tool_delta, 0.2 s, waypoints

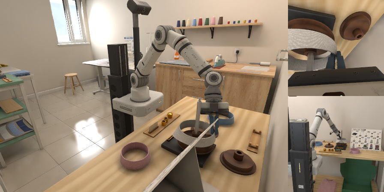R 282 383 555, -10 82 -57, 93 -13 -35, 5. Base. Camera 500, -1 36 93, 100 3 0

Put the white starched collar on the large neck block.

R506498505500500500495 B501500500
